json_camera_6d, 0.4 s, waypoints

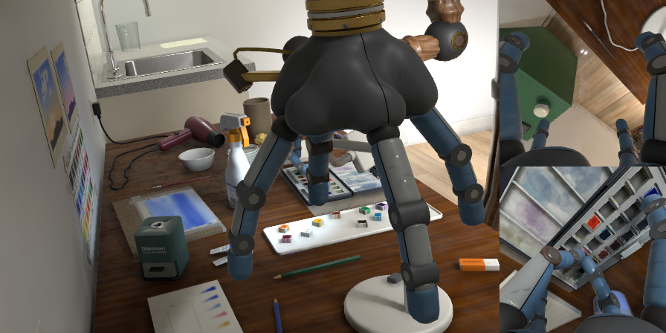R 150 3 1389, 12 93 34, -97 18 -15, 0, tips 0 -8 177, 116 0 177, 0 8 177, -117 0 177. L 98 60 498, 13 93 34, -22 -31 93, 195, tips 0 110 179, 110 0 179, 0 -110 179, -110 0 179. Base. Camera 526, -12 -93 -34
{"right": {"position": [0.150, 0.003, 1.389], "rotation": [0.201, 0.313, -0.928, -0.972, 0.180, -0.150], "gripper": 0.000, "thumb": [0.000, -0.008, 0.177], "index": [0.116, 0.000, 0.177], "middle": [0.000, 0.008, 0.177], "ring": [-0.117, 0.000, 0.177]}, "left": {"position": [0.098, 0.060, 0.498], "rotation": [-0.967, 0.192, -0.170, -0.223, -0.307, 0.925], "gripper": 0.195, "thumb": [0.000, 0.110, 0.179], "index": [0.110, 0.000, 0.179], "middle": [0.000, -0.110, 0.179], "ring": [-0.110, 0.000, 0.179]}, "base": [0.000, 0.000, 0.000]}

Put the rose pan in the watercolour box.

{"right": {"position": [0.150, 0.003, 1.389], "rotation": [0.201, 0.313, -0.928, -0.972, 0.180, -0.150], "gripper": 0.014, "thumb": [0.000, -0.019, 0.178], "index": [0.141, 0.000, 0.161], "middle": [0.001, 0.019, 0.178], "ring": [-0.138, 0.000, 0.164]}, "left": {"position": [0.098, 0.061, 0.498], "rotation": [-0.967, 0.192, -0.170, -0.223, -0.306, 0.925], "gripper": 0.195, "thumb": [0.000, 0.110, 0.179], "index": [0.110, 0.000, 0.179], "middle": [0.000, -0.110, 0.179], "ring": [-0.110, 0.000, 0.179]}, "base": [0.000, 0.000, 0.000]}
